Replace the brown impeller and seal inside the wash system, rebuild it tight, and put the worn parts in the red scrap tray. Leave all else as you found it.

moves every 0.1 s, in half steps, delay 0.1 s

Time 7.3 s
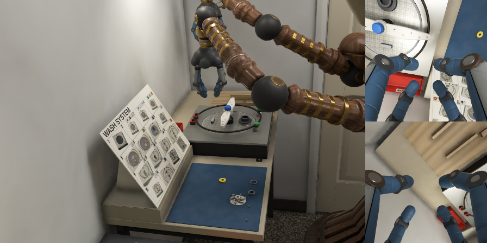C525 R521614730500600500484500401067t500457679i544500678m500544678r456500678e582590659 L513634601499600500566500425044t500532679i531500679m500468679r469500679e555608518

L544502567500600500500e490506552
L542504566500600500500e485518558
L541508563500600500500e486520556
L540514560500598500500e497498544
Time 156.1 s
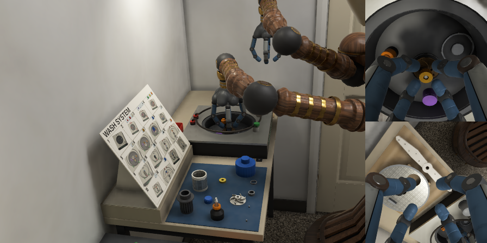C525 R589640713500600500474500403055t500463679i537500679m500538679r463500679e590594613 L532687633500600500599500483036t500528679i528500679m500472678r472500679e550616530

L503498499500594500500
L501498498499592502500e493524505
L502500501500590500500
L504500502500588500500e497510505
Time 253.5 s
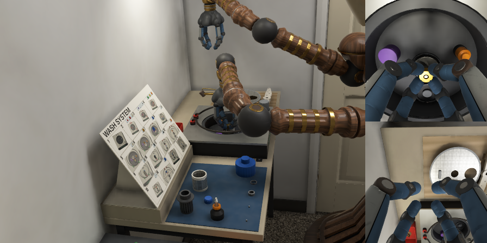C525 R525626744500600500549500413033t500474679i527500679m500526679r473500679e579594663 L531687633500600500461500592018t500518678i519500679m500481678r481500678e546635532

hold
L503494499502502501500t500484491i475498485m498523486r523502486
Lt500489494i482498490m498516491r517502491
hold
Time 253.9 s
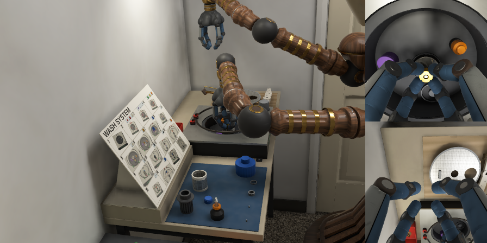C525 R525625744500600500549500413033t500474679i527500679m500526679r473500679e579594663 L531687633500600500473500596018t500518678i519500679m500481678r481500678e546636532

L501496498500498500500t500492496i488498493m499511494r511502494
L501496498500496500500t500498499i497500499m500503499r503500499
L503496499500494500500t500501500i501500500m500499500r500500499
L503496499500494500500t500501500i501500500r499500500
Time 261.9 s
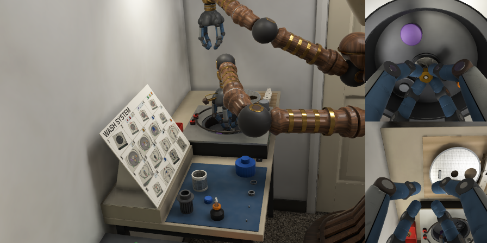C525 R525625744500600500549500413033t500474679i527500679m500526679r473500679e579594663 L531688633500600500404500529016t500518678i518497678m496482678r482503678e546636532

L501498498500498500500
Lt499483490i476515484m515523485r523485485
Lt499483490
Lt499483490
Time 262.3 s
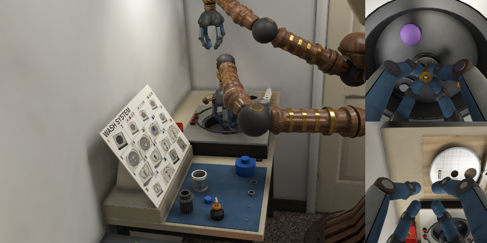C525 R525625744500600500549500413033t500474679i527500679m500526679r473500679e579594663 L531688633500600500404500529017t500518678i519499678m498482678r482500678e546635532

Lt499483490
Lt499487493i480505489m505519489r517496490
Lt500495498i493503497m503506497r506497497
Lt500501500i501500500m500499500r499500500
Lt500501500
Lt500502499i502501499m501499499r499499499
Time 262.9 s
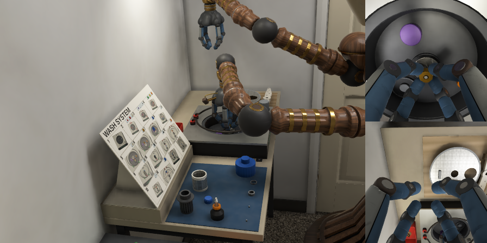C525 R525625744500600500549500413033t500474679i527500679m500526679r473500679e579594663 L531688633500600500404500529020t500520679i520499679m498480679r480500679e546635532

Lt500502499i502501499m501498499r499499499
Lt500506500i506501500m502494500r494499500
L504498497t500506501i506500501m502493501r492499501
Lt500505501i505500501
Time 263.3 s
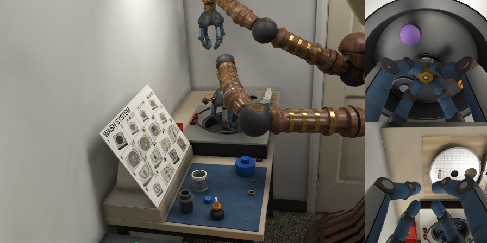C525 R525626744500600500549500413033t500474679i527500679m500526679r473500679e579594663 L531688633500600500404500530028t500524678i524500678m499476678r477500678e546635532

Lr497500500
hold
Lr500501500
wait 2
L501476498t500504500i504500500m500496500r496500500
L503452495502496501500e506458497
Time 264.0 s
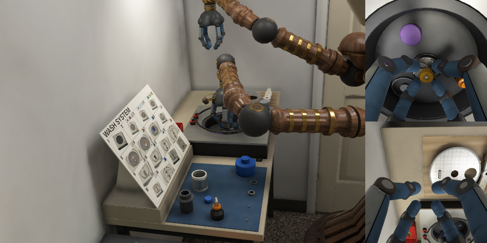C525 R525625744500600500549500413033t500474679i527500679m500526679r473500679e579594663 L531688633500600500404500530036t500527679i527500679m500472679r472500679e546635532

L505434478502474501500i504500500e513430480
L506428455500448500500e517434459
L507438424500430500500e520454433
L508454400501420498500e524468409
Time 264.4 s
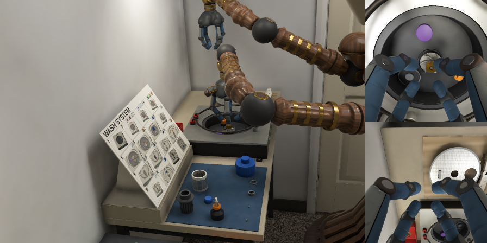C525 R525625744500600500549500413033t500474679i527500679m500526679r473500679e579594663 L532675628499600500400499510043t500531679i531500679m500468679r468500679e548623527

L510472388501414498500e531472396
L511484383499414497500e536476395
L511490383499414497500e542480396
L512496384499414497500
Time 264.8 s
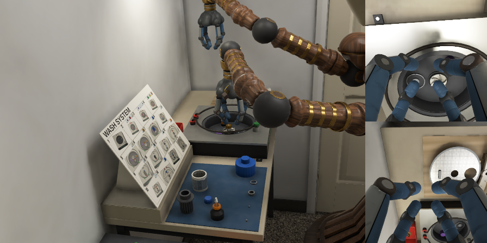C525 R525625743500600500549500413033t500474679i527500679m500526679r473500679e579594663 L534668605499600500414500449044t500531679i532500679m500468679r468500679e556615504

L512500384499414497500e548500401
L510502385498416499500e556496405
L509508389498418499500e562490410
L510510396499422497500e563488420
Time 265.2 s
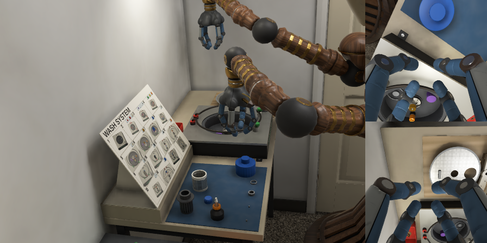C525 R525625743500600500549500413033t500474679i527500679m500526679r473500679e579594663 L536668583499600501456500410044t500531679i532500679m500468679r468500679e568612481

L509516412499432497500e556494434
L508520430498446499500e544498451
L507526454498464499500e527508467
L503526472498480499500e512510482
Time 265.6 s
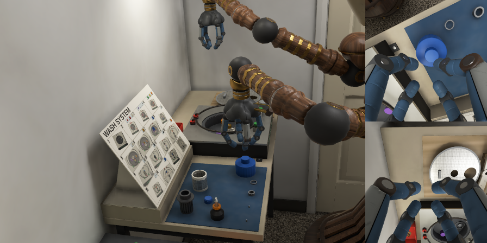C525 R525625743500600500549500413033t500474679i527500679m500526679r473500679e579594663 L538672560500600501515501401044t500531679i532500679m500468679r468500679e582610466

L502516488
hold
hold
hold
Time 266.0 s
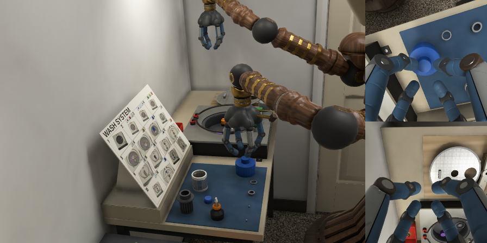C525 R525625743500600500549500413033t500474679i527500679m500526679r473500679e579594663 L538676556500600500524500403044t500531679i532500679m500468679r468500679e584611463

hold
hold
L503500504
hold
hold
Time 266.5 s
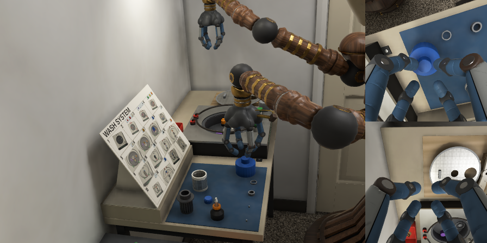C525 R525625743500600500549500413033t500474679i527500679m500526679r473500679e579594663 L538676557500600500523500403044t500531679i532500679m500468679r468500679e584611463

hold
L505510503
L510524503502498501500
L508532502
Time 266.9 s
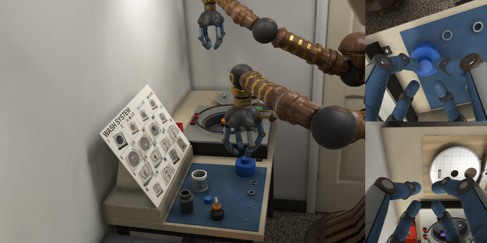C525 R525625743500600500549500413033t500474679i527500679m500526679r473500679e579594663 L539677557500600500523500403044t500531679i532500679m500468679r468500679e583612463

L504530500
L504524502e493508505
L502518501
L502508501
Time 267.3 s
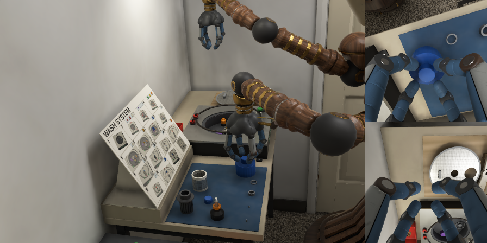C525 R525625743500600500549500413033t500474679i527500679m500526679r473500679e579594663 L539684557500600501524501403044t500531679i532500679m500468679r468500679e583615462

hold
hold
Lt500495500i495500500m500506500r505500500
hold
Lt500495500i495500500m500506500
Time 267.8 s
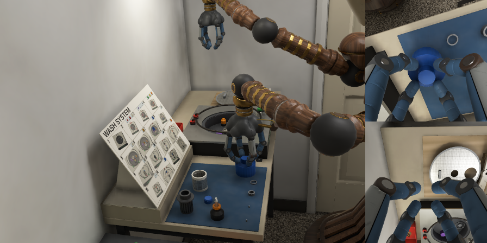C525 R525625743500600500549500413033t500474679i527500679m500526679r473500679e579594663 L539685557500600501524501403042t500530679i531500679m500469679r469500679e583615462

Lt500495500i495500500m500506500r505500500
Lt500495500i495500500m500506500r505500500
Lt500495500i495500500m500506500r505500500
Lt500500499i494500500m500501499r500500499
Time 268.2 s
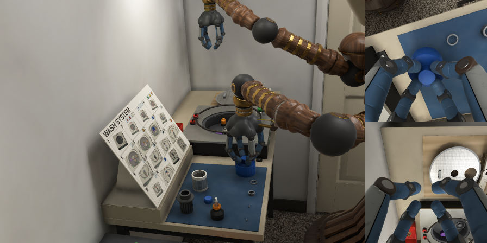C525 R525625743500600500549500413033t500474679i527500679m500526679r473500679e579594663 L539685557500600501524501403030t500525679i526500679m500475680r474500679e583615462

Lt500498499i499500499m500504498r502500499
Lt500490495i488500493m500516492r514500493
L502500501t500483492i480500488m500525487r524500488
Lt500482491i478500487m500526486r524500487
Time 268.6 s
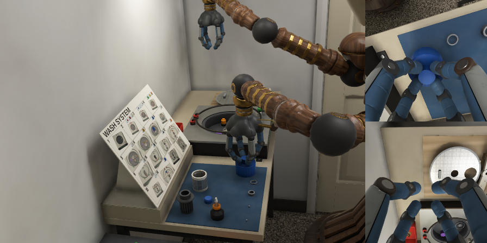C525 R525625743500600500549500413033t500474679i527500679m500526679r473500679e579594663 L539685557500600501524501403026t500523679i522500678m500477679r476500679e583615462

Lm500525486
hold
Lm499525486
hold
L502488501
L503468504
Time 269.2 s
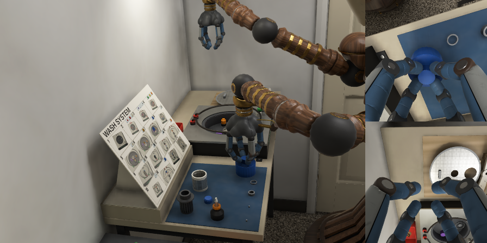C525 R525625743500600500549500413033t500474679i527500679m500526679r473500679e579594663 L539685557500600501524501403025t500522679i522500678m500478679r476500678e583616462

L502446508498492499500
L502426517498482499500e497454526
L499416536499474502500t500482490i477499487m499526485r524501487e480468537
L496414559499468502500t500480489i474499485m499529483r527501485e459478555
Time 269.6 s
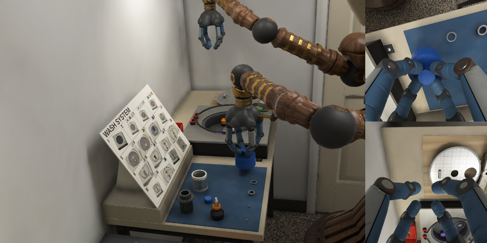C525 R525625743500600500549500413033t500474679i527500679m500526679r473500679e579594663 L539675559500600500530500405025t500522679i522500678m500478679r476500678e583609464

L494428583500466500500t500478487i472499482m499532480r530501482e452466576
L494446601500466500500t500477487i470500481m499533479r531501481e437484591
L492464612500466500500e434496598
L490478615500466500500e442488603
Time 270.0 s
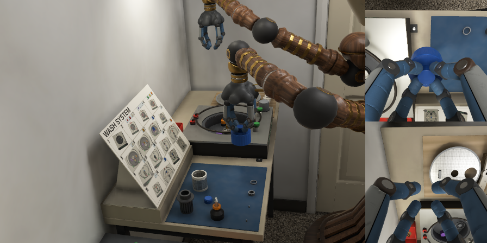C525 R525625743500600500549500413033t500474679i527500679m500526679r473500679e579594663 L537659575500600500553500415025t500522679i521500678m500478679r477500679e574604479

L492488616502466501500e441508607
L494496617502466501500e445514607
L492506616502466501500e460500608
L493510614501466503500e472492607
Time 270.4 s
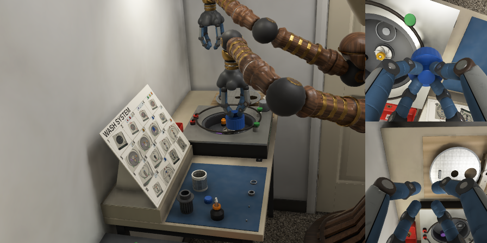C525 R525625743500600500549500413033t500474679i527500679m500526679r473500679e579594663 L535656598500600500571499430025t500522679i521500678m500478679r477500679e561603502

L493518610501466503500e467520605
L493530603502468501500e463542598
L492546582504472502500
L496556554503478504500
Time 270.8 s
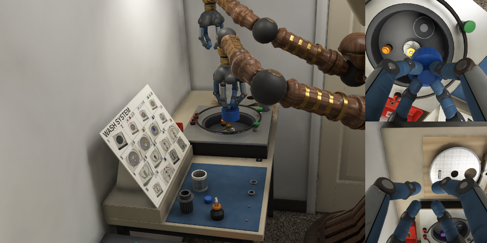C525 R525625744500600500549500413033t500474679i527500679m500526679r473500679e579594663 L533660626501600499589499454025t500522679i521500678m500478679r477500679e554606526

L499556527504486502500
L501548507
L501532498502500501500
L500514496
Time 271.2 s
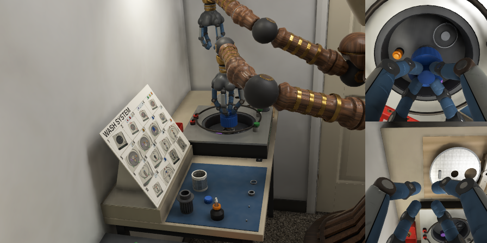C525 R525625744500600500549500413033t500474679i527500679m500526679r473500679e579594663 L532672634500600500593500464025t500522679i521500678m500478679r477500679e551612532

Lt500480488i474499484m498530481r528501483
Lt500484491i480499488m498525486r522501488
hold
hold
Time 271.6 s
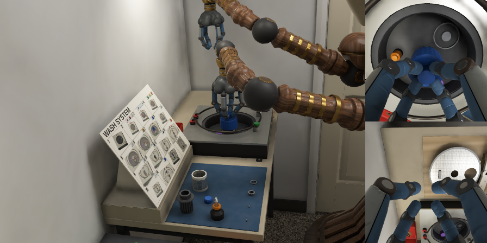C525 R525625744500600500549500413033t500474679i527500679m500526679r473500679e579594663 L532674634500600500593500464025t500522679i521500678m500478679r477500679e551613532

hold
L502498496
hold
L502498496
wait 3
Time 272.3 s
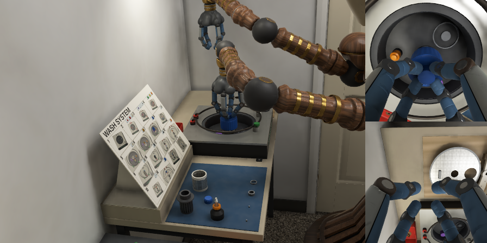C525 R525625744500600500549500413033t500474679i527500679m500526679r473500679e579594663 L532674633500600500593500464025t500522679i521500678m500477679r476500679e551613531

L501502498
L503504499
L503506499
L503508499
L502508496e499502502
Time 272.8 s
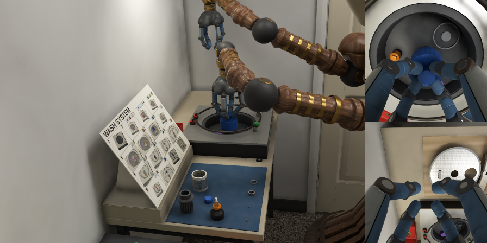C525 R525625744500600500549500413033t500474679i527500679m500526679r473500679e579594663 L532675633500600500593500464025t500522679i521500678m500477679r476500679e551614531

L502508496
L501506498
L501506498
L501508498
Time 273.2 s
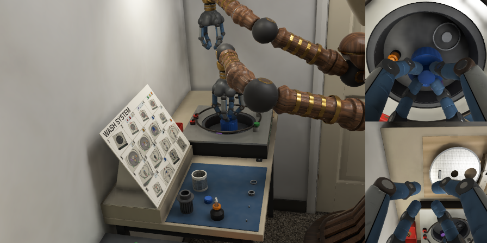C525 R525625744500600500549500413033t500474679i527500679m500526679r473500679e579594663 L532677633500600500593500464025t500522679i521500678m500477679r476500679e551614531

L503508499
L503506499
L501506498
L501508498
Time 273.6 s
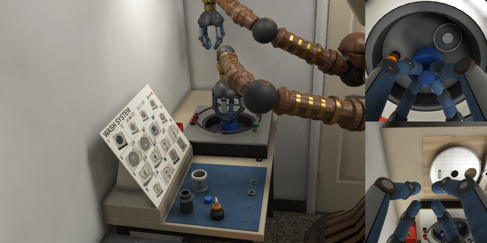C525 R525625744500600500549500413033t500474679i527500679m500526679r473500679e579594663 L532679633500600500593500464025t500522679i521500678m500477679r476500679e550615531

L501508498t500482490i478500487m498526484r524501486
L504504497t500483491i480500489m498525486r523501488
Lt500481489i477500486m498528483r526501485
Lt500479488i474500484m498531481r528501483
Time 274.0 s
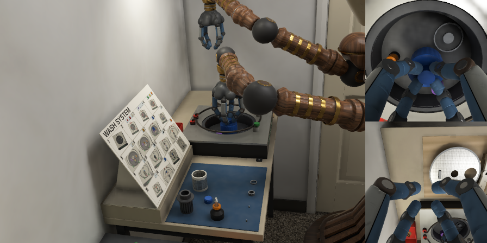C525 R525625744500600500549500413033t500474679i527500679m500526679r473500679e579594663 L532680633500600500593500464025t500522679i521500678m500477679r476500679e550616531

Lt500477487i471500482m498534479r531501481
L504504497500502500500
L504504497500514500500m498533479
L502504496500530500500
L502504496500558500500e494520503
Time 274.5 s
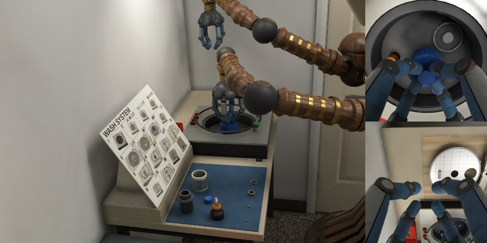C525 R525625744500600500549500413033t500474679i527500679m500526679r473500679e579594663 L532681633499600500592501460025t500522679i521499678m499478679r477500679e550616531

L502504496500582500500
L501504498498594499500e492530502
L499502497498596499500
L499502497500596500500e493526505
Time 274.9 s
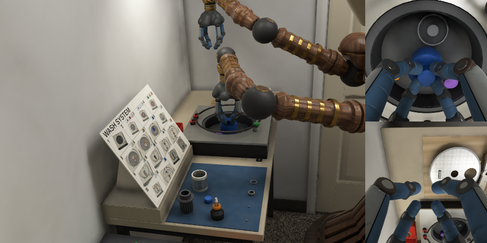C525 R525625744500600500549500413033t500474679i527500679m500526679r473500679e579594663 L532681633499600500557500418025t500522679i521500678m499478679r477500679e549620531

L499502497500596500500
L499502497500590500500e494522506
L499502497500568500500
L501502498500546500500
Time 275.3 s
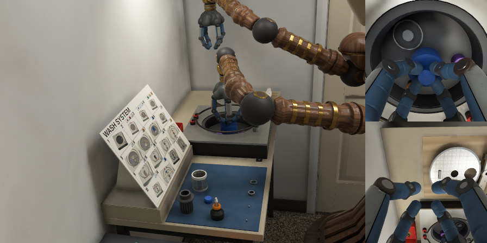C525 R525625744500600500549500413033t500474679i527500679m500526679r473500679e579594663 L532681633500600500490500401025t500522679i521499678m499478679r477501679e548625531

L498500499500536500500i472503483m500533479r531499481
L498500499499532502500
L498500499499524502500t499477486i473504483m502533479r532497480e499504502
L498500499500518500500
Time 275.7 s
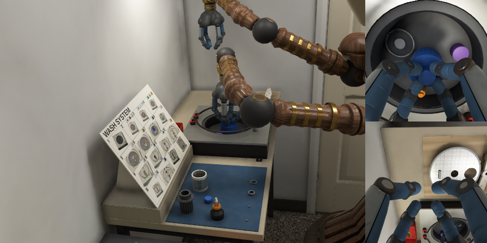C525 R525625743500600500549500413033t500474679i527500679m500526679r473500679e579594663 L532681633500600500461500408025t500522679i520498678m497478679r476502679e547627531

L498500499500514500500
L498500499500512500500
L498500499500514500500t499477486i473506483m503533479r532496480
L498500499500514500500
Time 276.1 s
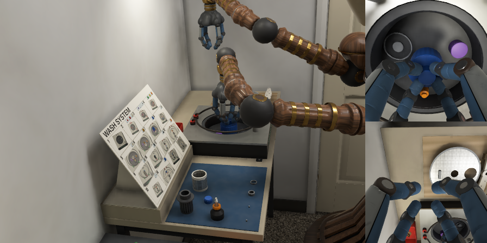C525 R525625743500600500549500413033t500474679i527500679m500526679r473500679e579594663 L532681633500600500452500412025t500522679i520498678m497478679r476502679e547627531

L498500499500514500500
L501498498500498500500t499477486i473507483m505533479r532494480
hold
hold
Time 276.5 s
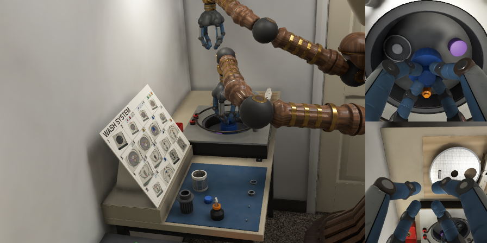C525 R525625744500600500549500413033t500474679i527500679m500526679r473500679e579594663 L532681633500600500449500414025t500522679i520498678m496478679r476502679e547628531

L501498498500502500500
hold
Lt499486493i483504491m504521489r520496490
Lt500498499i497501499m501504499r504499499
Lt500501500i501500500m500499500r499500500
Lt500501500i501500500m500499500r499500500
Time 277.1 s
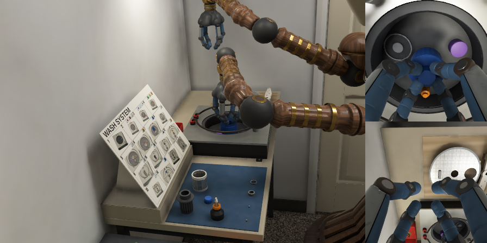C525 R525625744500600500549500413033t500474679i527500679m500526679r473500679e579594663 L532681633500600500451500413027t500523679i521498679m497477680r475502680e547628531

Lt500501499i501500499m500499499r499500499
Lt500502499i502501499m500498499r498500499
Lt500507499i508501499m501492499r493499499
Lt500508500i510502500m502491499r492498500
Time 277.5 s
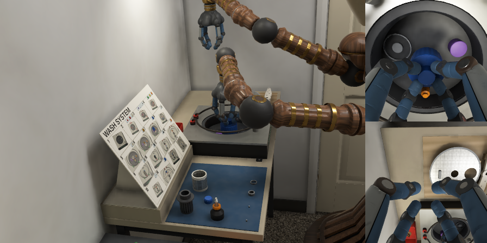C525 R525626744500600500549500413033t500474679i527500679m500526679r473500679e579594663 L532681633500600500450500413032t500526679i524498678m497474679r473502679e547628531

L503498499t500505501i507502501m502494500r496498501
Lt500502500m502498500
Lm501501500
Lm501501500
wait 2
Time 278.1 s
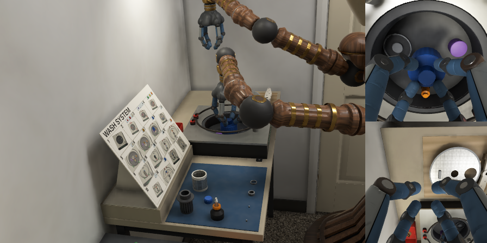C525 R525625744500600500549500413033t500474679i527500679m500526679r473500679e579594663 L532681633500600500450500414045t500532678i532500679m500468679r468500679e547628531

Rt500495500i504500500m500504500r496500500 L503478499
R505502496500502500500t500490500i509500500m500510500r490500500 L503458499
R510518485500510500500t500490500i510500500m500510500r490500500 L501450498e505474507
R519538474500520500500 L501454498e505474507
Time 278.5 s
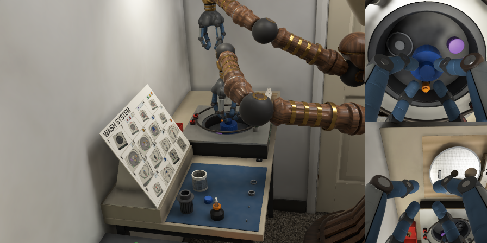C525 R525626743500600500547500412045t500467679i532500679m500532679r468500679e579594663 L532675633500600500450500414045t500532678i532500679m500468679r468500679e547626532

R524562460500530500500 L502470496
R529580454500538500500
R531596451501544498500m500501500 L501498498
R530604453501548498500
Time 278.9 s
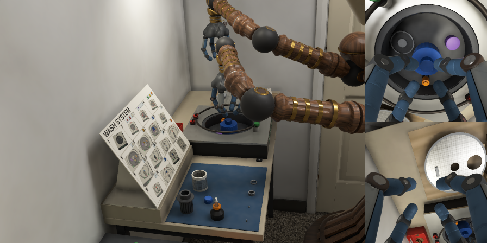C525 R530642735499600499524500403054t500463679i537500679m500537679r463500679e576600648 L532670633500600500450500414045t500532678i532500679m500468679r468500679e548622532

R525608461501548498500
R521606470501546498500
R515596481499540497500
R509582487499532497500
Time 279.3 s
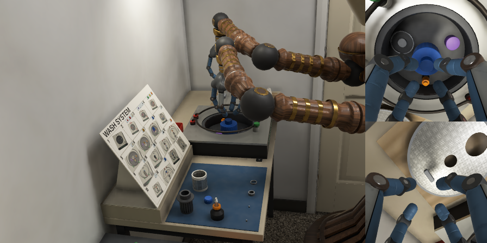C525 R535666727499600500488500401054t500463679i537500679m500537679r463500679e573613633 L532670633500600500450500414045t500532678i532500679m500468679r468500679e548622532

R506562494501522498500
R505544496500512500500
R504522497
R503506499
